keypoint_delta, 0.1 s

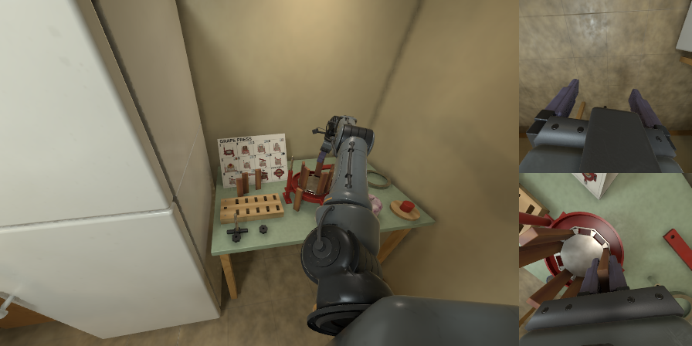R 336 513 808, -17 98 8, 46 1 89, 17. L -202 773 -231, 0 100 0, 8 0 100, 94. Base. Head -85 37. Camera 1465, 0 60 80, 100 0 0

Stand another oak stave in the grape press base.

R499510500508500515492500485 L500500500 B500500500 E500500
